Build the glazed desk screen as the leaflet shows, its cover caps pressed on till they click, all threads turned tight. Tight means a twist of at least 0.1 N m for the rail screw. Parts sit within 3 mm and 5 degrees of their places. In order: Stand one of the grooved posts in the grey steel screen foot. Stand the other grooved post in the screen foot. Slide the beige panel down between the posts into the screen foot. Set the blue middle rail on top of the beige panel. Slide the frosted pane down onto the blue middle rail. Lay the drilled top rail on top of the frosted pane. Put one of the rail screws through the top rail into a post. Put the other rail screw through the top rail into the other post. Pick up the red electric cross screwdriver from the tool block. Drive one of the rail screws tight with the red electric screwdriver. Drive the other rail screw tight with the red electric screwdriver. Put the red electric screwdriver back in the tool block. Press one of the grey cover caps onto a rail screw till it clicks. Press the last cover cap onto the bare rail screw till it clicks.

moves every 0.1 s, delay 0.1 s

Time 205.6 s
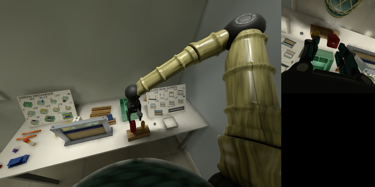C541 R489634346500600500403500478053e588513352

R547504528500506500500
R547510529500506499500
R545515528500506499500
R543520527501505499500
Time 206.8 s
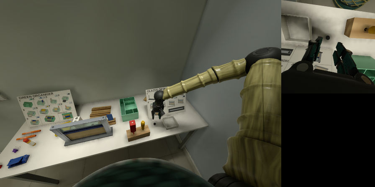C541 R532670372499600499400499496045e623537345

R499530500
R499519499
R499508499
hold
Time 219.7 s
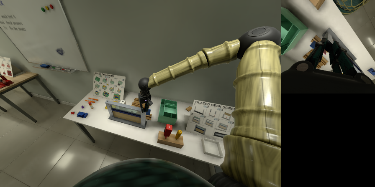C541 R504640370500600499402500478029e605521349

hold
hold
hold
hold
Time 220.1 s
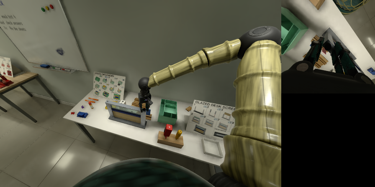C541 R504639370500600500402500478035e605521348

R500493500
R499486501
R492480509500501500500
R484478518500502500500
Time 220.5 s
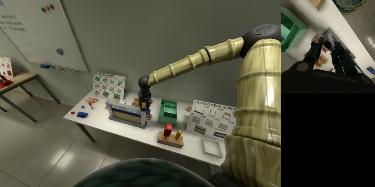C541 R504636370499600500402499478035e606520348

R475485529500504500500
R468496537500505500500
R465504541500506500500
R466509541500506500500
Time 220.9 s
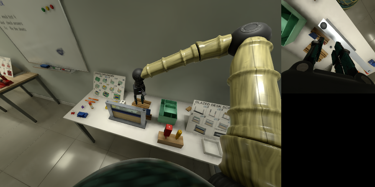C541 R492630384499600499401499484035e597519351

R468517538501505500500
R470525535501505500500
R475535530501504500500
R480543524501503501500
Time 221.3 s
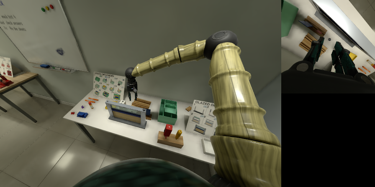C541 R479639400500600499400500492035e581526360

R487549517501503501500
R491551511e479528512
R495553506
R497553502
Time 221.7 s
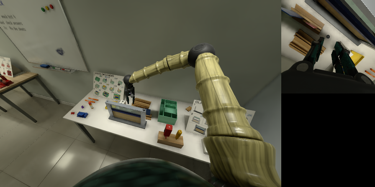C541 R474659407500600499400500495035e569538367

R500548500
R501541499
R501529499
R500518499
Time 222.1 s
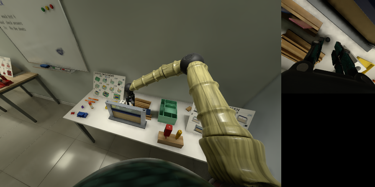C541 R474677407500600499400500495035e564551370

R500508500
hold
hold
R500500499
hold
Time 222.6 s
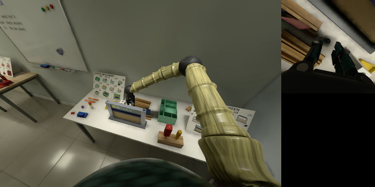C541 R474682407500600500400500495035e564554371

hold
hold
R500510500
R500521500
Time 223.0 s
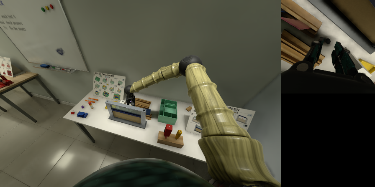C541 R474682407499600500400499495035e564554371

R500529500
R499529500
R499523499
R500515499501501500500
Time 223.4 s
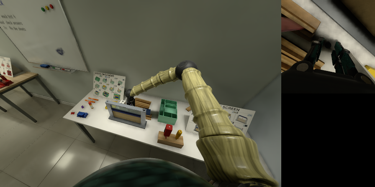C541 R474694407500600500400500495035e561561372

R500507500
hold
hold
hold
R500500499500500500465
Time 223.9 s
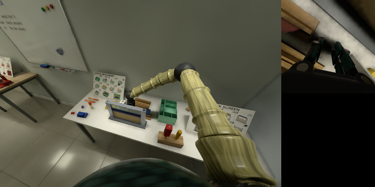C541 R474697407500600501400500496035e560564372

hold
hold
hold
hold
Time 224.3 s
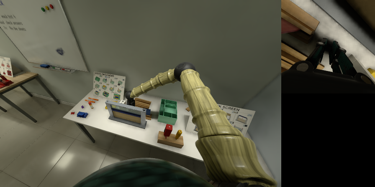C541 R474697407500600501400500496018e560564372

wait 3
R500488500
R500474500e503480498
R500460500
R500452500
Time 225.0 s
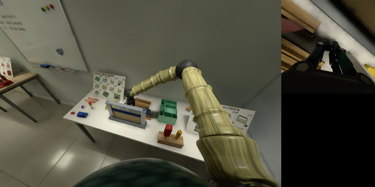C541 R474690407500600501400500496018e561560372

R500446500
R500445500
R498444499
R495444499499499499500
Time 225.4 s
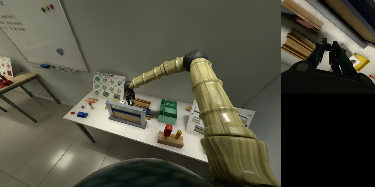C541 R474667407499600501400499496018e566546369

R490445497e501469491
R484448496500498500500e495471492
R475452493500497500500
R466458491499496500500
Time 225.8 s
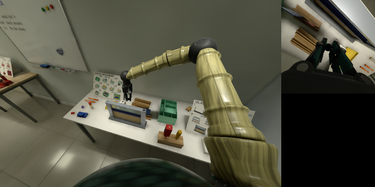C541 R468644406499600501400499494018e568533365

R458468489499496499500
R452478488500495499500
R448486485500494500500
R447490485500494501500e458498499
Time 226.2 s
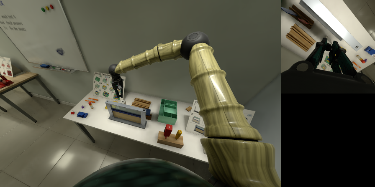C541 R450631401501600500401501487018e556527364

R450493486500495501500e458499498
R455493487501496500500e463502498
R466495490501497500500e472504499
R477497494500497501500e482503499
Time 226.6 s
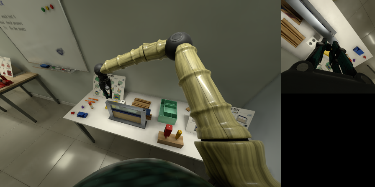C541 R429628395501600500402501480018e539528364

R488498496
hold
hold
hold
hold
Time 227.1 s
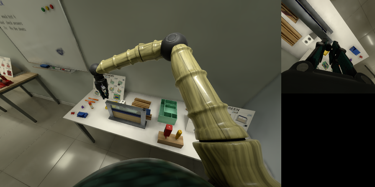C541 R425628393500600500403500478018e534528363

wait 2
R500508500
R500516500
R500522500
R501523500
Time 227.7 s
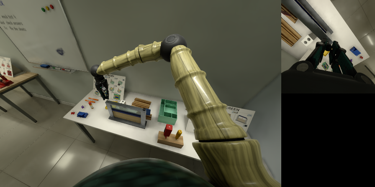C541 R425631394500600500403500478018e533530364

R501518500
R500511500
R500507500
R500505500
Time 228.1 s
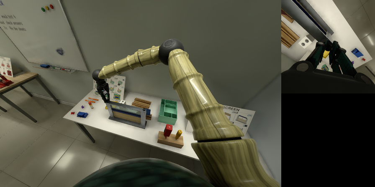C541 R425638394500600500403500478018e532534365

R500503500
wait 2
R500502500
R500504500
R500505500
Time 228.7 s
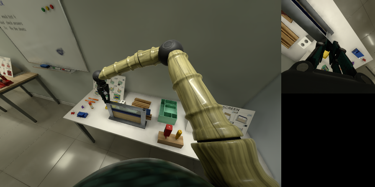C541 R425640394500600500403500478018e532535366

R500506500
R500505500
R500503500
R500500500
R500497500
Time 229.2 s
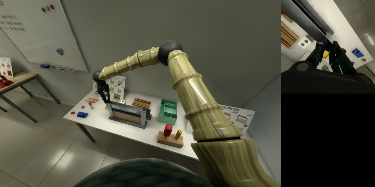C541 R425640394500600500403500478018e532535366

hold
hold
R500497500500500500517
hold
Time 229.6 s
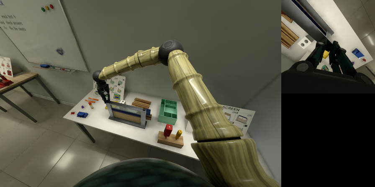C541 R425640394500600500403500478019e532535366

hold
hold
R500495500
R500485500
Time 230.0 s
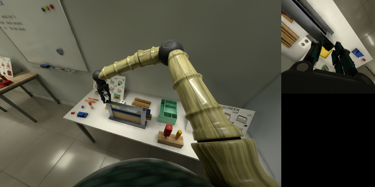C541 R425639394500600500403500478036e532535366

R500473499e502484495
R501464497e504476492
R502457493e508474491
R505455488
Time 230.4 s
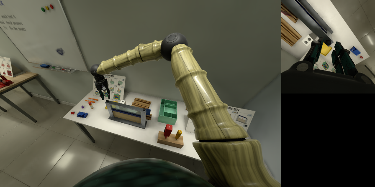C541 R426627393500600500403500478036e534528363

R506459484500500499540
R507466483500500499540
R505475485500500500540
R504484490500500500540
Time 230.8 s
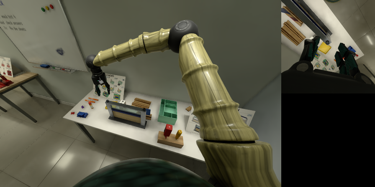C541 R428610386500600501403500478070e539518360

R503491494499500500535
hold
hold
hold
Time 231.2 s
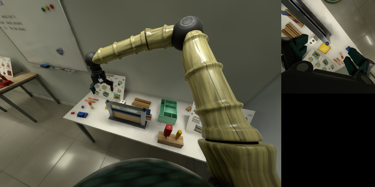C541 R429607384500600500403500478112e541515358

hold
hold
hold
hold
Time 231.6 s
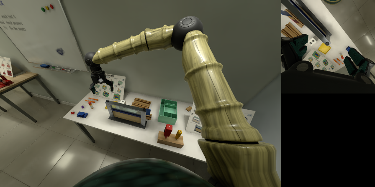C541 R429607384500600500403500478112e541515358

hold
hold
hold
hold
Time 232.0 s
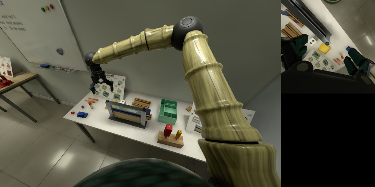C541 R429607384500600500403500478112e541515358

done
